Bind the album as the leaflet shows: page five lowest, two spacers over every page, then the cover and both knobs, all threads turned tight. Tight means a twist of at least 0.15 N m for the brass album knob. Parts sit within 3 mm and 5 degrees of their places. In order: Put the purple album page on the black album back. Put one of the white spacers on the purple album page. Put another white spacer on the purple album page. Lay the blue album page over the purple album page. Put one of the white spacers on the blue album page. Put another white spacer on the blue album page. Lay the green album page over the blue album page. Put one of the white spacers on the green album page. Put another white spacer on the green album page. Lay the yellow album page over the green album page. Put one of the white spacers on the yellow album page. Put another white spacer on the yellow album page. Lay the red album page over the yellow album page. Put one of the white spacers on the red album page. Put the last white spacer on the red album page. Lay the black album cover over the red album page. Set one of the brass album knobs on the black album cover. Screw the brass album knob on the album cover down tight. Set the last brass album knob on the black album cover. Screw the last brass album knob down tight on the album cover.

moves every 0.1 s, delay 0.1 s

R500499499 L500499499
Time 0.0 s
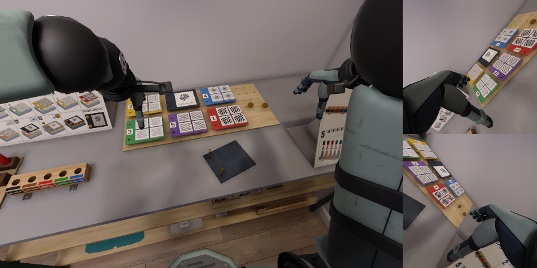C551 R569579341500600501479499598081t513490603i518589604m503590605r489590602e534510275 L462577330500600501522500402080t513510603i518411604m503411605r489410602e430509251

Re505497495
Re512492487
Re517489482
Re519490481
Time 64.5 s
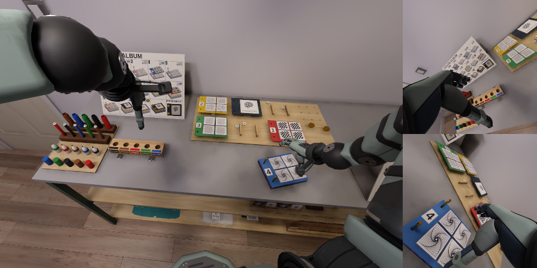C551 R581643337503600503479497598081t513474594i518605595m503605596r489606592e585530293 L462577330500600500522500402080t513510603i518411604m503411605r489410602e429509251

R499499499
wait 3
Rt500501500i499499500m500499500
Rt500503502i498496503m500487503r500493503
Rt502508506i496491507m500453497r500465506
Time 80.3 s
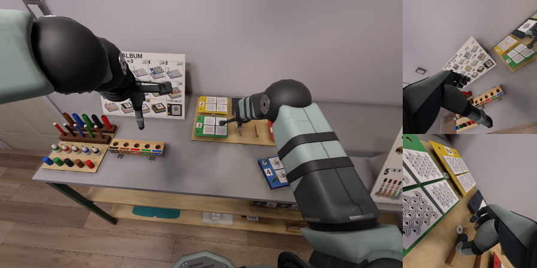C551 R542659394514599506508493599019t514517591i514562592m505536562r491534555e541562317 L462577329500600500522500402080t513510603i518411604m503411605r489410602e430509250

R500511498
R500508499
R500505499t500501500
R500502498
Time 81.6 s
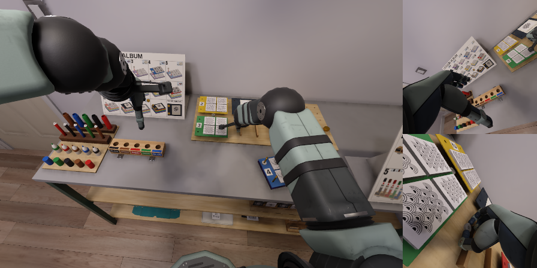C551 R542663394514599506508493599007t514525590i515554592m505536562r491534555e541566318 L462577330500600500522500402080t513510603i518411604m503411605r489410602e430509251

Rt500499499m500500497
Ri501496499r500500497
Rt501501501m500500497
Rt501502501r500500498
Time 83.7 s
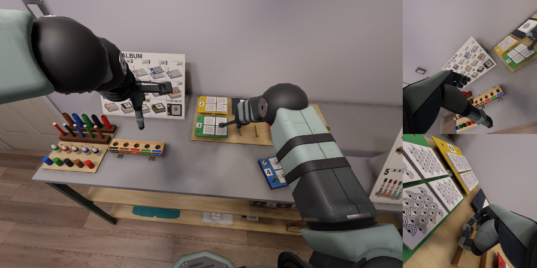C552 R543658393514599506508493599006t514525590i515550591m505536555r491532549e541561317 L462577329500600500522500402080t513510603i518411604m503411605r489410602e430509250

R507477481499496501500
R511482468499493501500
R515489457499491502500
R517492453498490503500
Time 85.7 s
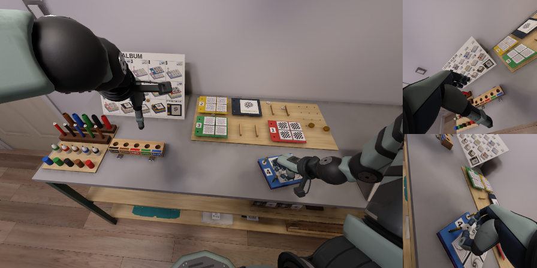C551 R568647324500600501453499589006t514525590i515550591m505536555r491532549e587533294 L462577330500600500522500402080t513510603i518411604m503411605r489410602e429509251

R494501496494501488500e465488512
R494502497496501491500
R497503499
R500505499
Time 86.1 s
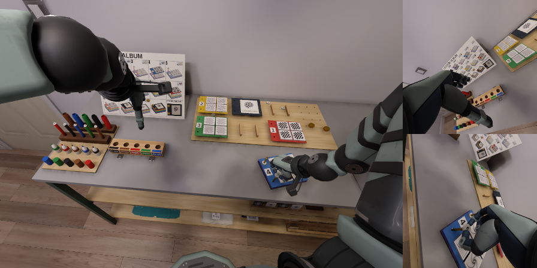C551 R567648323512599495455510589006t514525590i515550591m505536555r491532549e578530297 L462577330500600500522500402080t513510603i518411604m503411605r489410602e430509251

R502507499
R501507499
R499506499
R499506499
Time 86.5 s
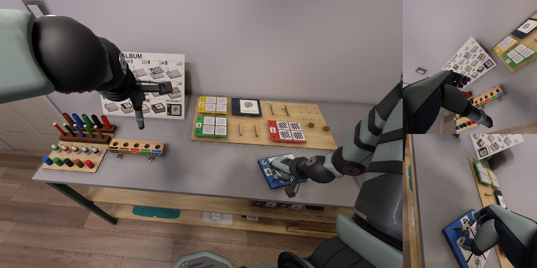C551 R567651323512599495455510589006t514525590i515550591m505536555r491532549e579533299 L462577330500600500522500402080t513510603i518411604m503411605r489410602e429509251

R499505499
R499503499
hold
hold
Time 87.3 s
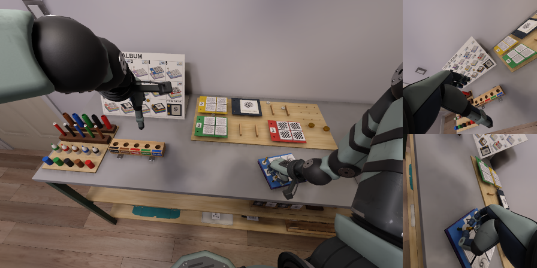C551 R567656324513599495454510588006t514525590i515550591m505536555r491532549e580538302 L462577330500600500522500402080t513510603i518411604m503411605r489410602e429509251

R500513499
R499511498i500498499
R499507498
hold
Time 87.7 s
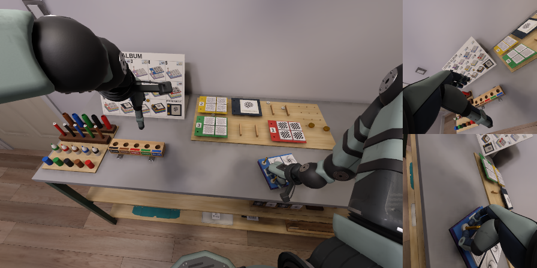C551 R567660324513599495454510588005t514525590i515550591m505537555r491532549e581543304 L462577330500600500522500402080t513510603i518411604m503411605r489410602e429509251

hold
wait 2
Rt500501500i500499500
Rt500501500i500499500
Rt500499500i500501500
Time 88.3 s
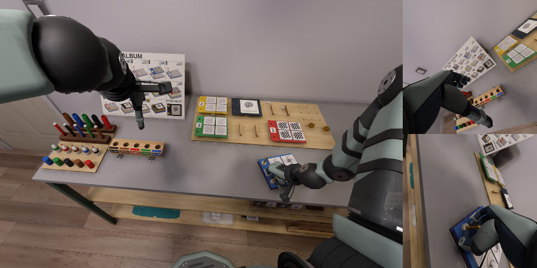C551 R567661324513599495454510588006t514525590i515550591m505537555r491532549e581543304 L462577330500600500522500402080t513510603i518411604m503411605r489410602e429509251

hold
Rt500498500i500502500
Rt500498500
Rt499495500i499504500
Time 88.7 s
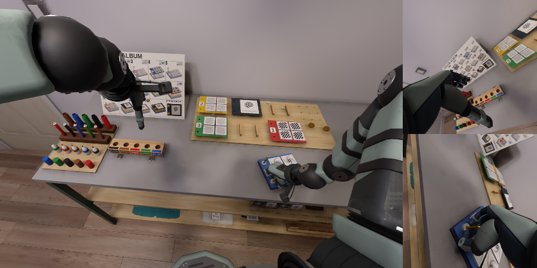C551 R567661323513599495454510588008t514524590i515552591m505537555r491532549e581543304 L462577330500600500522500402080t513510603i518411604m503411605r489410602e429509251

Rt500496500i499506500m500500502r500501503
Rm500500504r500501504
Ri499504500m500500505r500501505
Rm500500504
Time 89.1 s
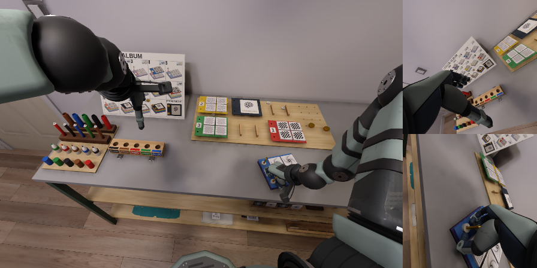C551 R567661323513599495454510588015t514519590i514557591m505537557r491533552e581543304 L462577330500600500522500402080t513510603i518411604m503411605r489410602e429509251

Rm500500505r500501502
Rm500501506
Rm500501506r500500501
hold
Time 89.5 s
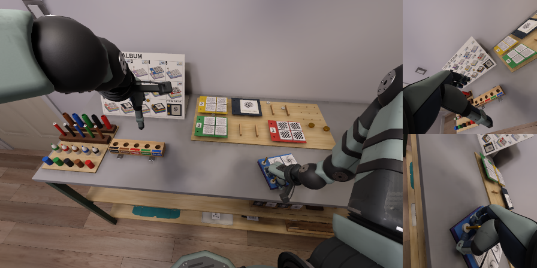C551 R567661323513599495454510588016t514519590i514559591m505537564r491534555e581543304 L462577330500600500522500402080t513510603i518411604m503411605r489410602e429509251

R499495499t500497500i500503500m500500501
R499482500t499496500i499505500m500500499
R499470501m500500498
R496461503501501500500t500498500m500499496
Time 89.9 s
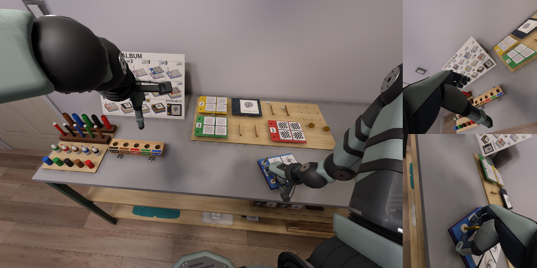C551 R567656324513599496454510588021t513516590i514563591m505537566r491533555e579536301 L462577330500600500522500402080t513510603i518411604m503411605r489410602e429509251

R489464511501504500500m500499497
R479481525501506501500
R470496537501508502500
R467501541501509502500
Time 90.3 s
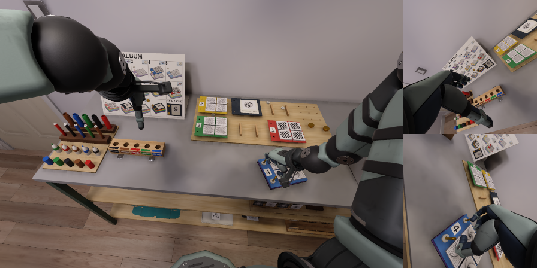C551 R560644332511599496460508591023t514515590i513564591m505536562r491533555e565527301 L462576330500600501522501402080t513510603i518411604m503411605r489410602e429509252

R466501540502510502500
R466500539502511502500
R467500538502511502500
R468501538503511502500
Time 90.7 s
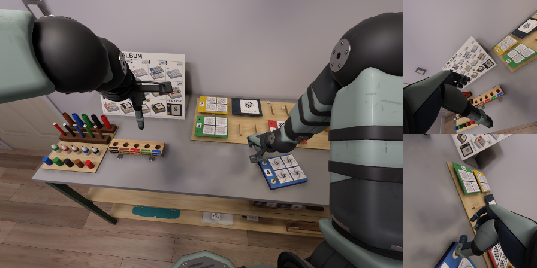C551 R545645350508600497474505597023t514515590i513564591m505536562r491533555e548531304 L462577329500600500522500402080t513510603i518411604m503411605r489410602e430509251

R467501540503511502500
R467501540502511502500
R468501539502510502500
R468501539502510502500
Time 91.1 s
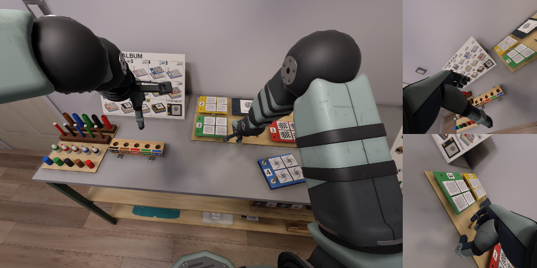C551 R530645368504600499491502600023t514515590i513564591m505536562r491533555e537538308 L462577329500600500522500402080t513510603i518411604m503411605r489410602e430509251

R469500538502509502500
R471500535502508502500
R475500530502507502500
R480500524502505501500
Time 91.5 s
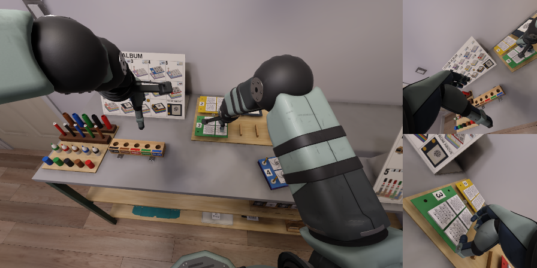C551 R517646385500600501504499600023t514515590i513564591m505536562r491533555e529549311 L462577329500600500522500402080t513510603i518411604m503411605r489410602e430509251

R487499516501503500500
R494499506
R499499500
hold
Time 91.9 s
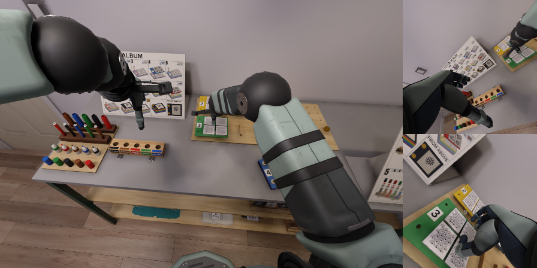C552 R512646390500600501508499600023t514515590i513564591m505536562r491533555e527554312 L462577329500600500522500402080t513510603i518411604m503411605r489410602e430509250

hold
hold
hold
R502500500
hold
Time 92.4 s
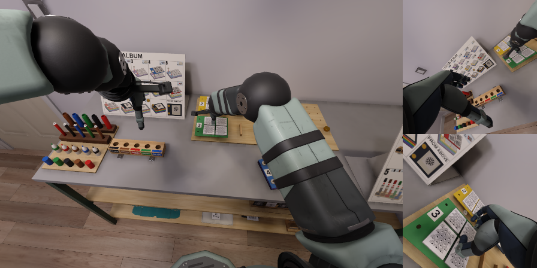C551 R512646391500600502508498600023t514515590i513564591m505536562r491533555e527554312 L462577329500600500522500402080t513510603i518411604m503411605r489410602e430509250

hold
hold
Rt500500501i500501501
Rt500494507i500509505m500502508r500500503
Rt500481511i501526505m498517526r499505520
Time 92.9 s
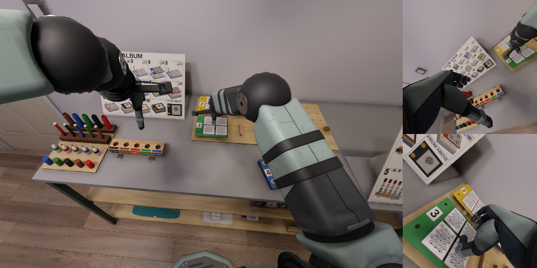C551 R512646391500600502508498600026t514514593i513567593m505537564r491533556e527554312 L462577329500600500522500402080t513510603i518411604m503411605r489410602e430509250

Rt500468506i503538499m498549533r498533540
Rt499462493i504533494m499568519r498565532
R500499499t498473489i504519493m500552502r499566511
Rt499486491i502508496m501526494
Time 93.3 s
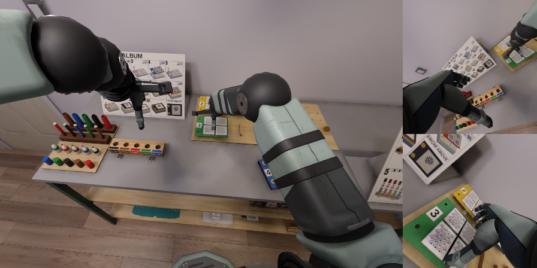C551 R512646391500600502508498600081t513475595i517607591m503600596r489590597e527554312 L462577329500600500522500402080t513510603i518411604m503411605r489410602e430509250

Rt500495495m500511495
Rt500498497r500509495
R500503499t500503502i500497502m500498502r500501501
R500514498500500501500t500505504i500495504m500495504
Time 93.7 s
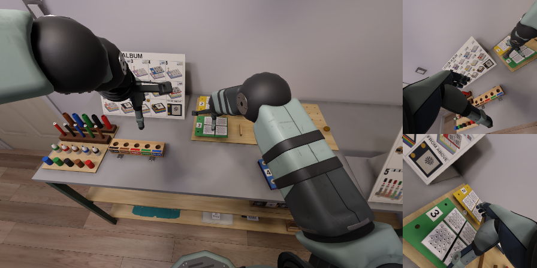C551 R512647391500600502508498600081t513470590i518609590m503609592r489608590e527555312 L462577329500600500522500402080t513510603i518411604m503411605r489410602e430509251

R501521498t500504504
R501519498t500501500i500501500m500501500
R500514498t500503502i500499501m500499500
R500510498t500499499m500499500
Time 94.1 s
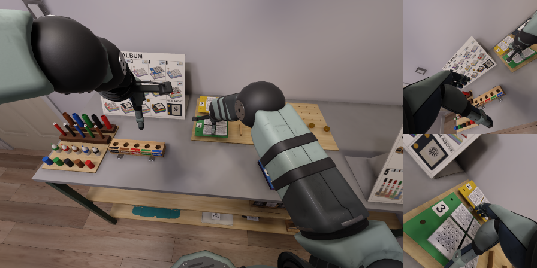C552 R512655391499600501508499600081t513474593i518607593m503606595r489606592e527561314 L462577329500600500522500402080t513510603i518411604m503411605r489410602e430509250

R500506499m500499500
Rt500501501i500497502m500499501
Rt500500501i500499501m500500501
Rt500501500i500499501
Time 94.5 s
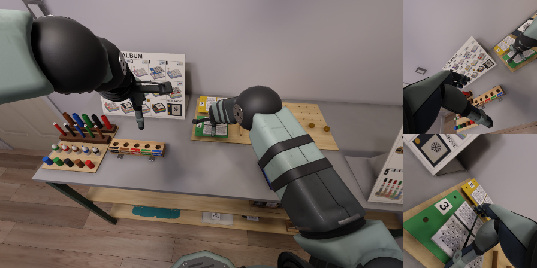C551 R512657391499600501508499600081t513474594i517604595m503605596r489606592e527562314 L462577329500600500522500402080t513510603i518411604m503411605r489410602e430509250

Ri500501500
hold
Rt500500501
hold
R500499498
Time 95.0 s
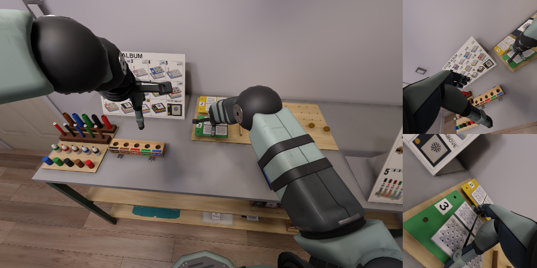C551 R512657391499600501508499600081t513474594i517605595m503605596r489606592e527562314 L462577329500600500522500402080t513510603i518411604m503411605r489410602e430509250

hold
hold
Rt500501500i500496502m500499501r500499501
Rt500504503i500492505m500495504r500496503
Rm500495504r500495504
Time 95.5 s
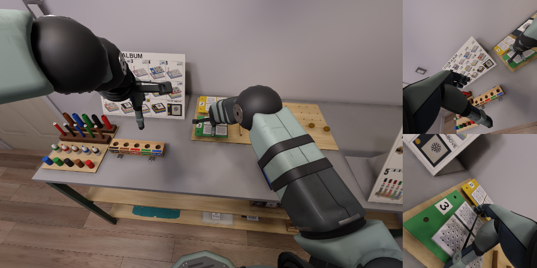C551 R512657391499600501508499600081t513475594i517603596m503604596r490605593e527562314 L462577329500600500522500402080t513510603i518411604m503411605r489410602e430509250

Rt500503502i500495504m500494504r500495504
Rt500502501i500496502m500494503r500495503
Rt500502501r500496503
Rt500503502
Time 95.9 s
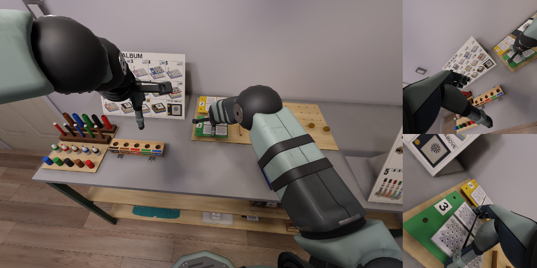C551 R512656391499600502508498600081t513478597i517597600m503599600r490598597e527562314 L462577329500600500522500402080t513510603i518411604m503411605r489410602e430509251

Rm500498501r500497501
Rt500504501i500496502m500497501r500494503
Rt500508503i500494503m500495501
Rt500509503i500492503m500494501r500498501
Rr500496501
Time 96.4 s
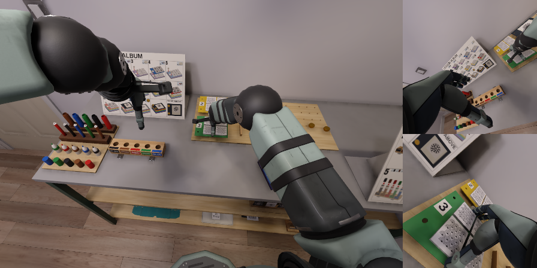C551 R512656391499600502508498600081t513481598i517596600m503598600r490596599e527562314 L462577329500600500522500402080t513510603i518411604m503411605r489410602e430509251

Rt499509503i500492503m500494502
Rr500497501
hold
Rr500505498
Rt499506503i500493503r499505498
Rr498505498
Rr498505497
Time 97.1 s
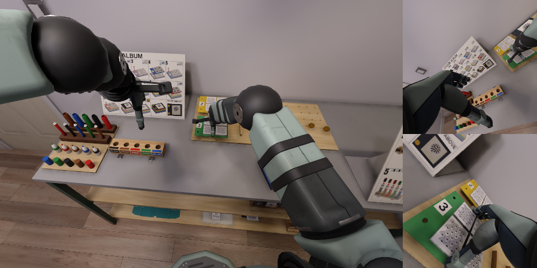C551 R512656391499600502508498600081t513480598i517596601m503598601r489601598e527562314 L462577329500600500522500402080t513510603i518411604m503411605r489410602e430509251

Rt500508503i500494502r499505497
Rr500505497
Rt501509503r500505497
Rr500505497
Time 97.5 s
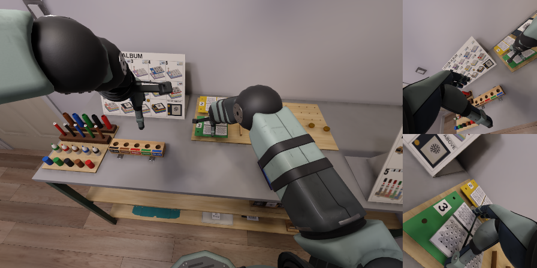C551 R512656391499600502508498600081t513480598i517595601m503598601r488607594e527562314 L462577329500600500522500402080t513510603i518411604m503411605r489410602e430509251

hold
hold
R500497498
R501492498
R502485498
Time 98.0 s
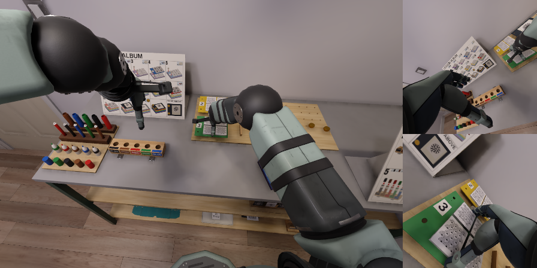C551 R512655390499600502508498600081t514480598i517595601m503597601r487610592e527560314 L462577329500600500522500402080t513510603i518411604m503411605r489410602e430509250

R504480496
R514483489500499500500
R525487481500498500500
R534490475500496500500
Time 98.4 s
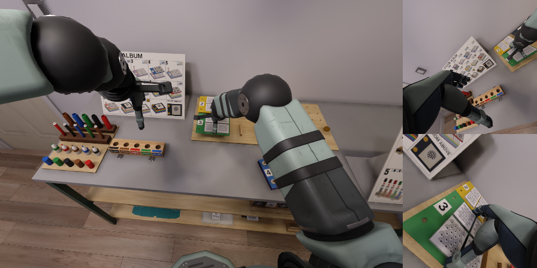C551 R517649387499600502507498600081t514480598i517595601m503597601r487610592e531550312 L462577329500600500522500402080t513510603i518411604m503411605r489410602e430509250

R539492471500495500500
R541494470499495500500
R541494470499495500500
R541494469500495500500
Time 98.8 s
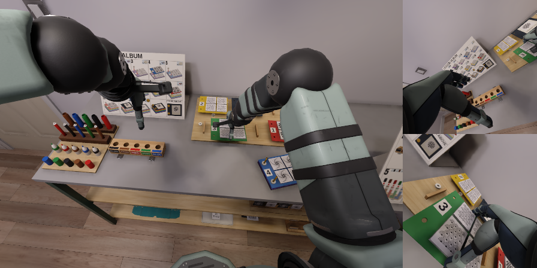C551 R536646374499600501499499600081t514480598i517595601m503597601r487610592e542539309 L462577329500600500522500402080t513510603i518411604m503411605r489410602e430509251

R541494469500495500500
R541496469499495500500
R541498469499495500500
R541499469500494500500
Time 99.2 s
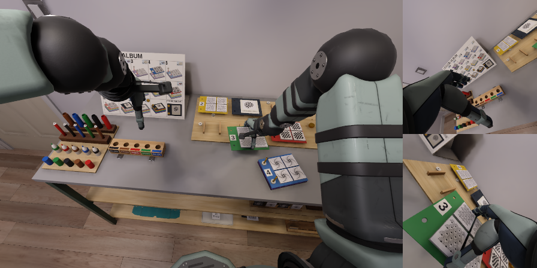C551 R552644362500600501492499600081t514480598i517595601m503597601r487610592e557533306 L462577329500600500522500402080t513510603i518411604m503411605r489410602e430509251

R541500469500494500500
R541501469500495500500
R541501470500495500500
R538501472499495500500
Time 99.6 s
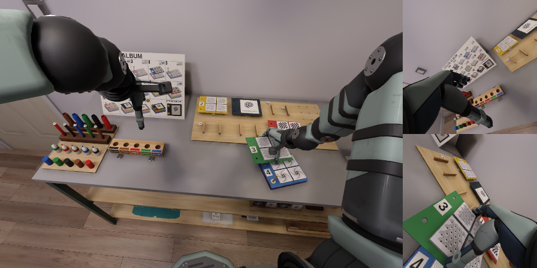C551 R571645349499600501484499599081t514480598i517595601m503597601r487610592e575533301 L462577329500600500522500402080t513510603i518411604m503411605r489410602e429509251

R532500475499496500500
R525500479500497499500
R519500484
R510499491
